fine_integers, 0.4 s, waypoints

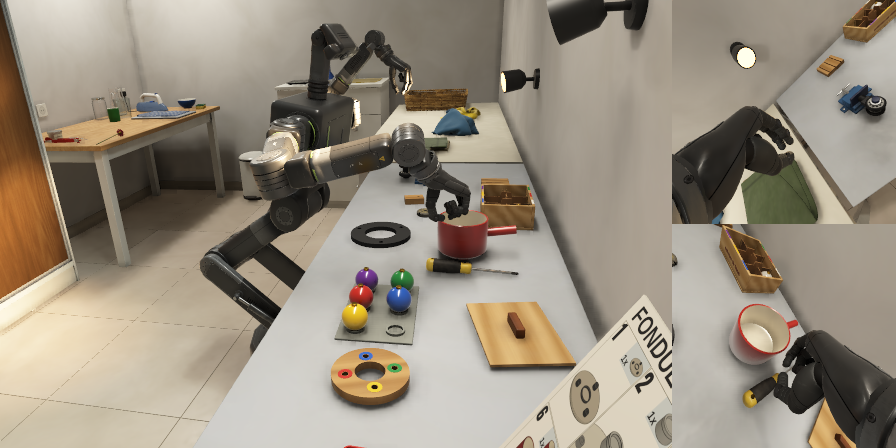R 551 -392 895, 0 0 -100, 73 69 0, 1, tips 18 35 106, 18 59 108, 7 43 74, -10 40 66, -22 39 60. L 175 520 1081, 0 0 -100, -100 0 0, 8, tips 15 -35 124, 24 -58 126, 6 -58 125, -10 -40 66, -21 -39 60. Base. Camera 766 -1478 1316, -39 85 -35, 92 39 -5
55111,-39156,89533,12395,28844,44,120,1765,3507,10633,1850,5948,10764,662,4305,7409,-1008,3988,6570,-2151,3898,5966,17490,51990,108138,-22182,22215,-55,795,1464,-3508,12429,2384,-5824,12575,634,-5783,12544,-982,-4042,6582,-2103,-3914,5981,0,0,0

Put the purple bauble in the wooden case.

46483,-50292,89554,5484,30935,-6,101,1756,3517,10630,1850,5943,10757,660,4311,7381,-1014,3998,6532,-2081,3920,5911,17438,51945,108168,-22189,22222,-52,766,1476,-3492,12432,2382,-5829,12575,637,-5785,12545,-985,-4043,6577,-2071,-3917,5998,4,4,1
